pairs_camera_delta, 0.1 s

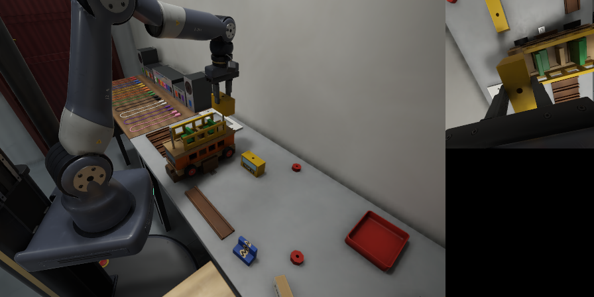R 0 -182 790, 2 79 62, -80 38 -46, 39. Base. Camera 594, -2 -79 -62

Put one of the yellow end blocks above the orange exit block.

position x=+0 y=+4 z=+3 rotation rx=+0.0 ry=+0.0 rz=-0.1 grip=-10 | base forward=+0 left=+0 turn_left=+0.0
